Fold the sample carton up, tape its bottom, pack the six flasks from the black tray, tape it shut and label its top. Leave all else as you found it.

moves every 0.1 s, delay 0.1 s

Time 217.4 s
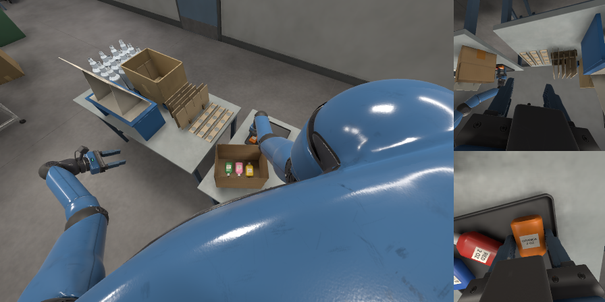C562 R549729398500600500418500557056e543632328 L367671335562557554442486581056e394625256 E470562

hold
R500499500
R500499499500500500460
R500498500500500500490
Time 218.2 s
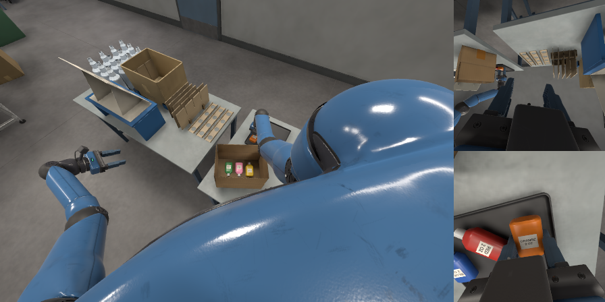C562 R549722398500600500418500557045e543636322 L367671335562557554442486581056e394625256 E470562

R500481499
R500494499
hold
hold
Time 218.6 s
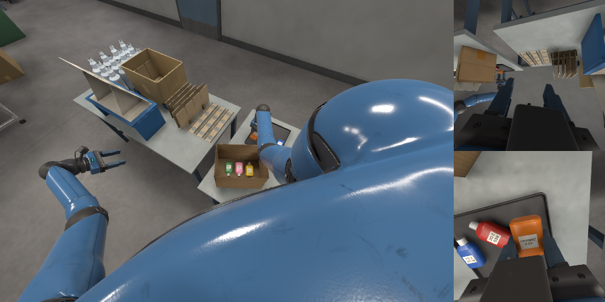C562 R549715398500600500418500557045e543637321 L367671335562557554442486581056e394625256 E470562

hold
R500499500
hold
hold
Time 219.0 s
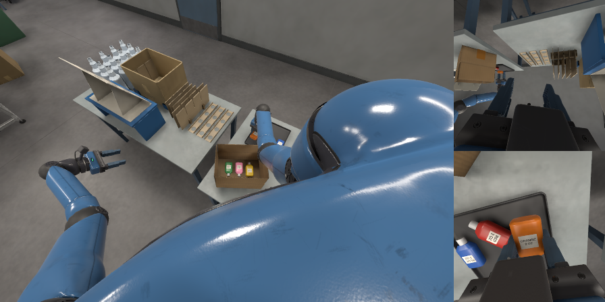C562 R549715398500600500418500557045e543637321 L367671335562557554442486581056e394625256 E470562

hold
R495488499506515500500
R489476496512530500500
R486472491513535501500
R485470488512536503500
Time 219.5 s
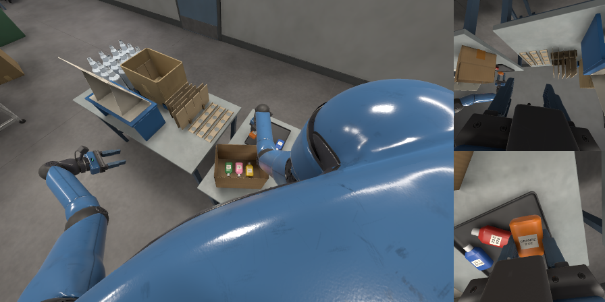C562 R545709396502599511438492578045e540643308 L367671335562557554442486581056e394625256 E470562

R484470486511537505500
R484471484509537507500
R483471483509535509500
R482471482509535510500
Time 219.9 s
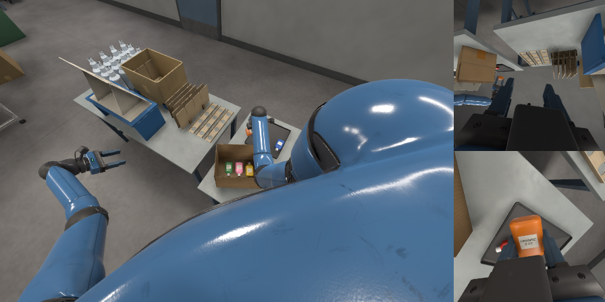C562 R538695391504597526489475596045e538648295 L367671335562557554442486581056e394625256 E470562

R481471480508535511500
R480471478507534513500
R479471478507532514500
R479472478506531515500
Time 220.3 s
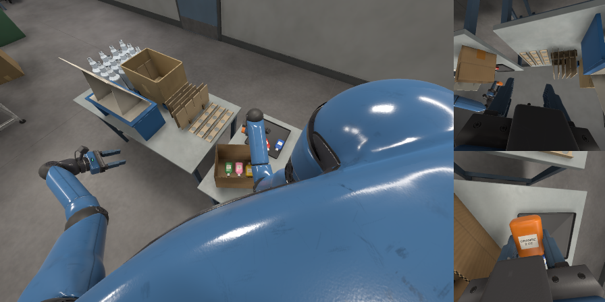C562 R530682382503593536543466584045e537650283 L367671335562557554442486581056e394625256 E470562

R478473477505531516500
R476474476505531517500
R475475475504529517500
R474476473503528518500
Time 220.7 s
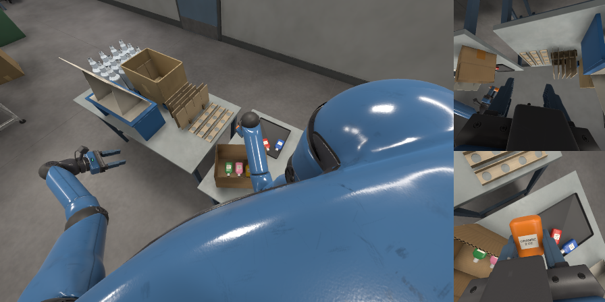C562 R520671372499590543582476551045e538651275 L367671335562557554442486581056e394625256 E470562

R473479471502527519500
R473483470500526519500
R476495465496524516500
R481507464493520512500
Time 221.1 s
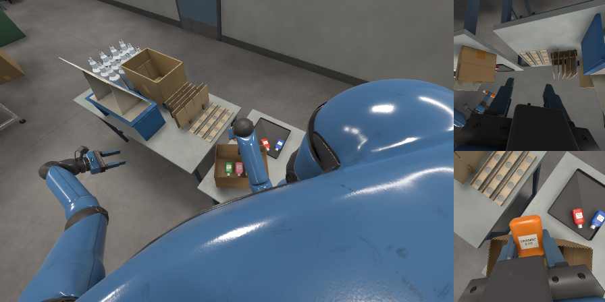C562 R508662359494588547599500513045e541651268 L367671335562557554442486581056e394625256 E470562

R490508477495511507500
R497503492498504503500
hold
hold
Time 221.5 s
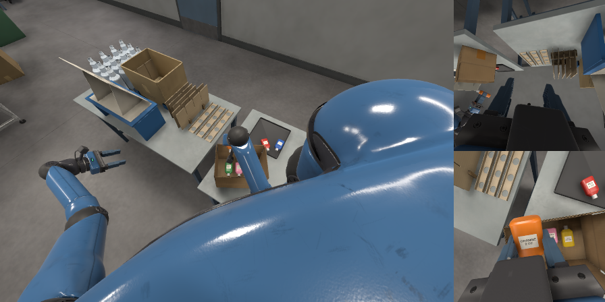C562 R504665351492590543600510498045e543651265 L367671335562557554442486581056e394625256 E470562

L500499500
R500495500e500495500 L500495499e500495500
R500489499e500489500 L500489499e500489500
R500486499e500486499 L500486500e500486500
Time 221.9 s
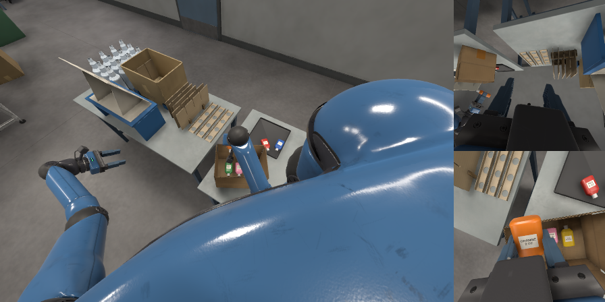C562 R504664351492590542600509498045e543650265 L367671335562557554442486581056e394624256 E470562

R500490499e500489499 L501489500e500489500
R500496500
hold
hold
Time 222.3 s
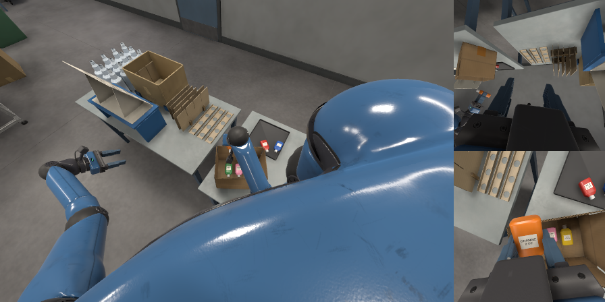C562 R504665351492590542600509498045e543651265 L367671335562557554442486581056e394625256 E470562

hold
hold
R506515491496500497500
R512530482491500495500
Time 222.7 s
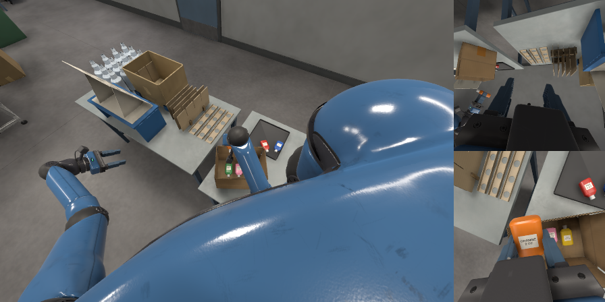C562 R504665350493591542600509498045e544650264 L367671335562557554442486581056e395625256 E470562

R514536478490500495500
R513533479490500495500
R508520488494500496500
R503506496
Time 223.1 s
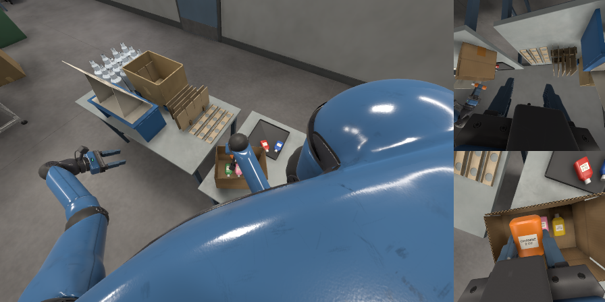C562 R510680341500596528600501497045e546650259 L367671335562557554442486581056e394625256 E470562

hold
hold
R499525499492501501500
R497551497484501501500
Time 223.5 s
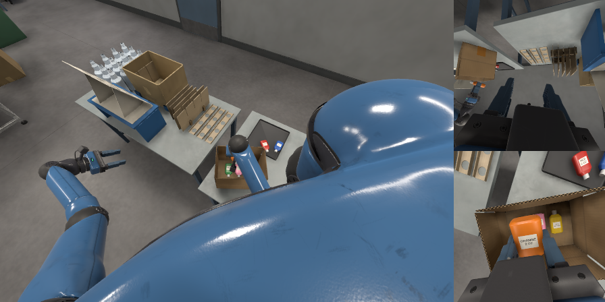C562 R510682341501596526600500497045e546650260 L367671335562557554442486581056e395625256 E470562

R495559497483500501500
R491558497485500500500
R483555498490500500500
R478549499496500501500
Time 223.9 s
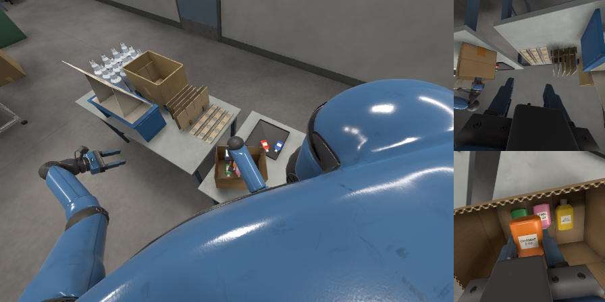C562 R506708340501600502600499496045e541651268 L367671335562557554442486581056e394625256 E470562

R485535499499500501500 L500500499
R495523499
R500517499
R501516500
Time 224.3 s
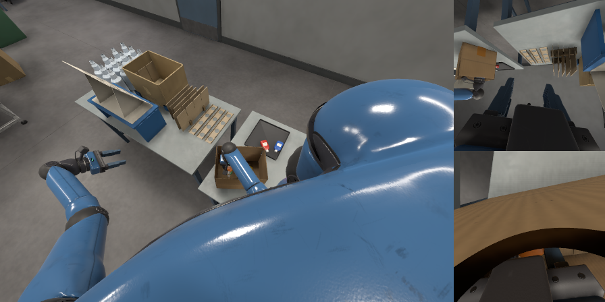C562 R502723340500600500600500496045e540651271 L367671335562557554442486581056e395625256 E470562

R500509500
R500502500
hold
hold
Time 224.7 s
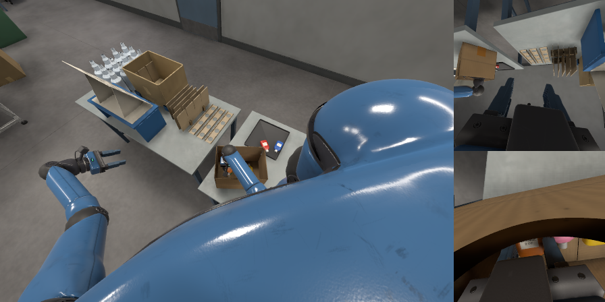C562 R501727339500600500600500496045e539651271 L367671335562557554442486581056e394625256 E470562

R500500500500500500514
R500500500500500500511
hold
hold
hold
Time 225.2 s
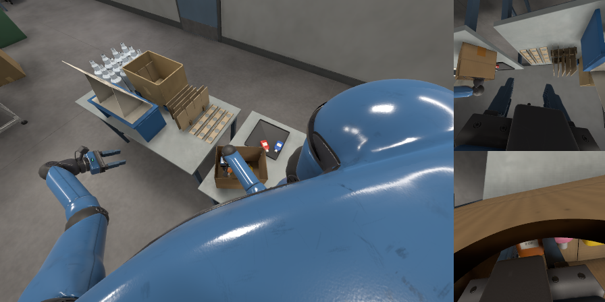C562 R501727340500600500600500496055e539651271 L367671335562557554442486581056e394625256 E470562

hold
R502487500
R505466500
R510453499501500500500
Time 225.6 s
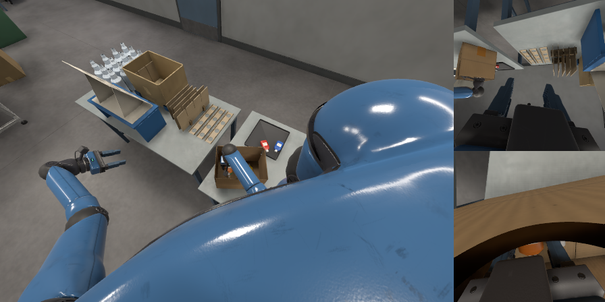C562 R502720340500600500600500497056e540651270 L367671335562557554442486581056e395625256 E470562

R517451499503500500500
R518451501506500499500
R513449502510500499500
R507447503514500499500
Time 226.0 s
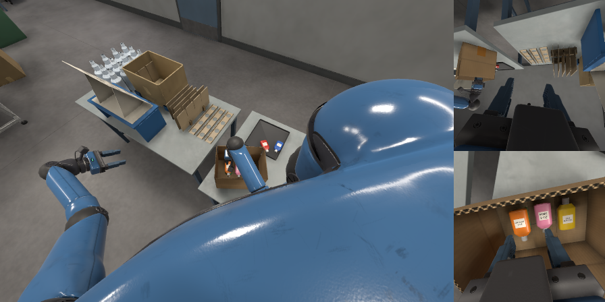C562 R509697340500600510600500497056e543650263 L367671335562557554442486581056e394625256 E470562

R503446504517500499500
R508454514515501500500
R518468532512502501500
R530484544508502500500
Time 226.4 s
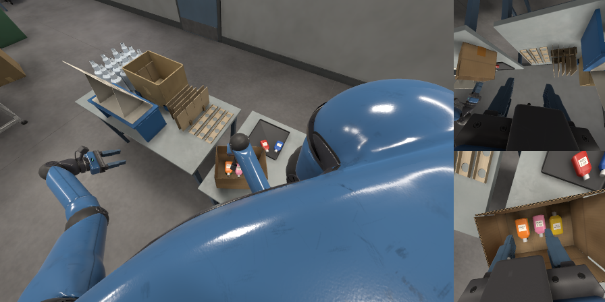C562 R513678348500595531600502495056e544650261 L367671335562557554442486581056e394625257 E470562

R540501544504502497500
R545513541501501496500
R547519538499499495500
R547523535498497495500
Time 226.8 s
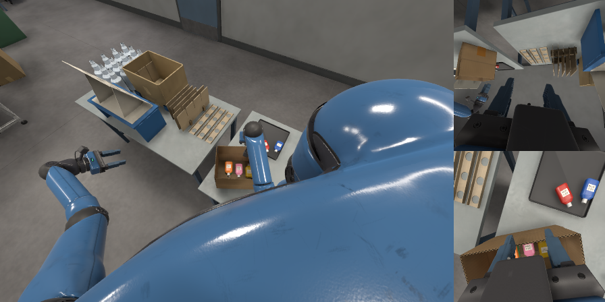C562 R532682365504594533600497495056e539651270 L367671335562557554442486581056e395625256 E470562

R546526533496495495500
R545530531495494496500
R543534529493493497500
R541539526491491498500
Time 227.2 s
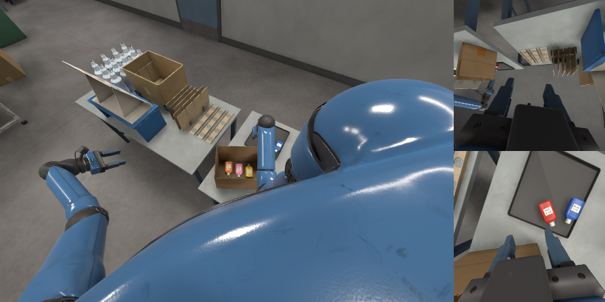C562 R552695379506596526600492504056e540650285 L367671335562557554442486581056e395625256 E470562

R538543522489489499500
R532546513487490501500
R523549500484491503500
R513541493486493503500
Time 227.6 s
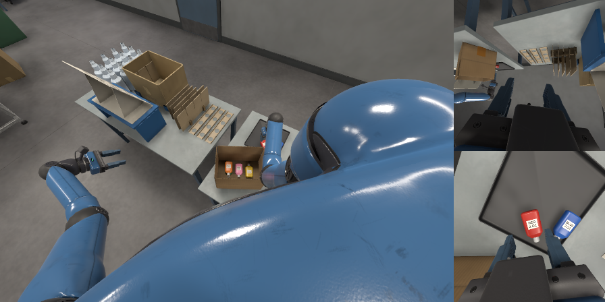C562 R565715385502600506598497521056e546645304 L367671335562557554442486581056e394625256 E470562

R505519494493497502500
hold
R499499499
hold
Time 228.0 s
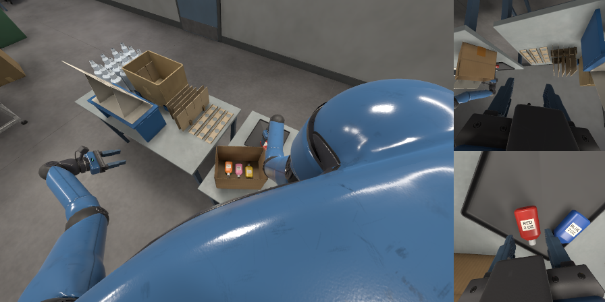C562 R567720383500600500597500523056e548643308 L367671335562557554442486581056e394625256 E470562

R500505500
R500513502
R500519503
R500520502
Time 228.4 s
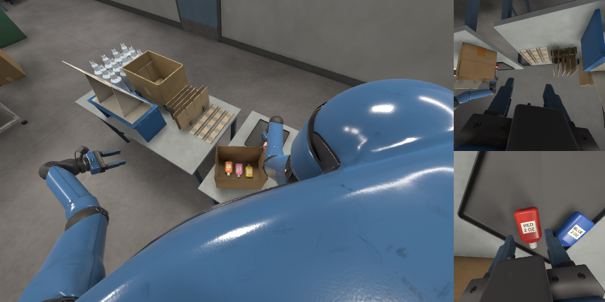C562 R567725384500600500597500523056e548642310 L367671335562557554442486581056e394625256 E470562

R500520501
R499519500
R500515500
R500508499
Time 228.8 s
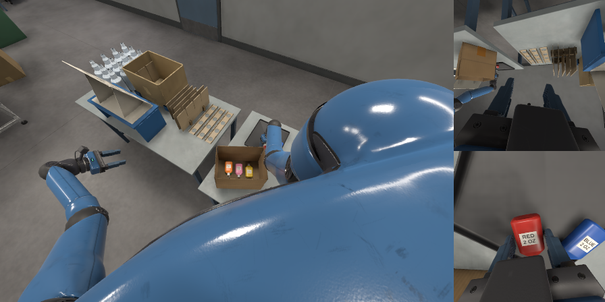C562 R566734384500600500597500523056e549640314 L367671335562557554442486581056e394625256 E470562

hold
hold
R500499500500500500460
R500499500500500500460
R500499500500500500460
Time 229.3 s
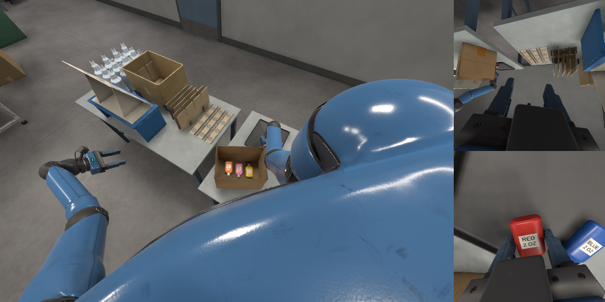C562 R566734384500600500597500523052e549640315 L367671335562557554442486581056e394625256 E470562

R500500500500500500460
R500500500500500500490
R500500500500500500490
R500499500500500500490
R500488500
R500475500
